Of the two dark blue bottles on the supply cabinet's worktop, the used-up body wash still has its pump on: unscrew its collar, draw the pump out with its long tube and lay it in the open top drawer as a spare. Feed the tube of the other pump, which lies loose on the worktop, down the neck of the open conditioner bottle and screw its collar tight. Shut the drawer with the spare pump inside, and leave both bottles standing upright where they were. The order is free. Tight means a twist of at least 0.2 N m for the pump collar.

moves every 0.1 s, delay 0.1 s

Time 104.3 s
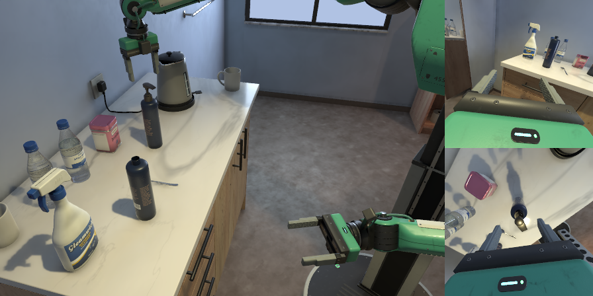C536 R434611498500600500576500565080e522536523 L540660372401500487487500599095e678634347

hold
hold
hold
hold
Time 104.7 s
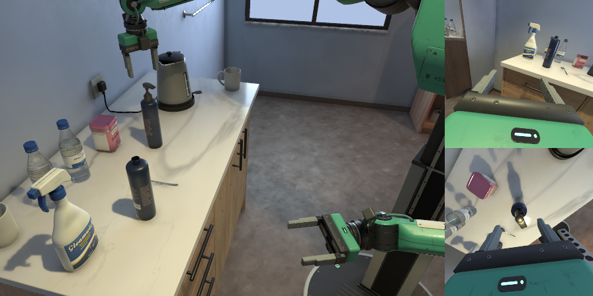C536 R434609498500600500576500565080e523535523 L540660372401500487487500599095e678634347

hold
hold
hold
hold
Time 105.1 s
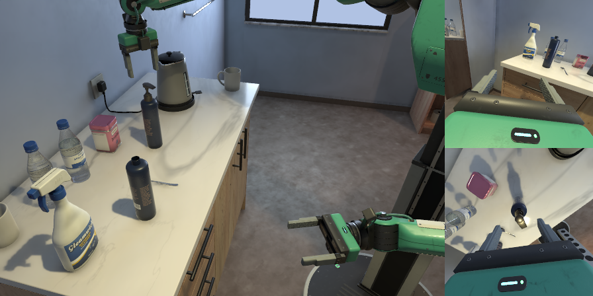C536 R434609498500600500576500565080e523535523 L540660372401500487487500599095e678634347

hold
hold
hold
hold
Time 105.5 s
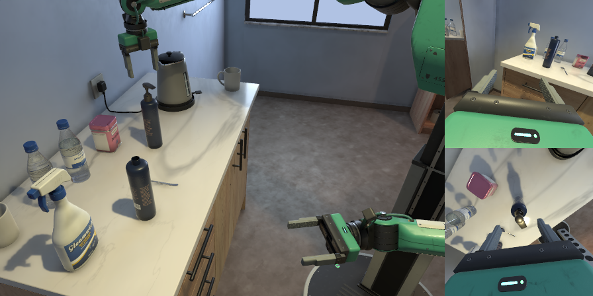C536 R434609498500600500576500565080e523535523 L540660372401500487487500599095e678634347

hold
hold
hold
hold
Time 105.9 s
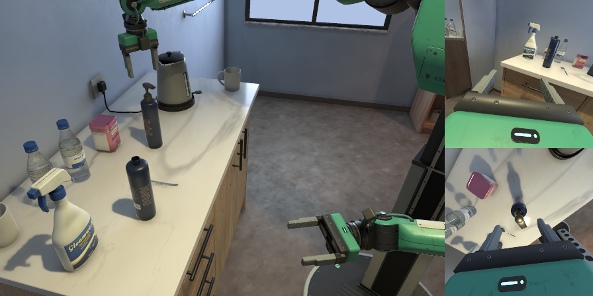C536 R434609498500600500576500565080e523535523 L540660372401500487487500599095e678634347

done
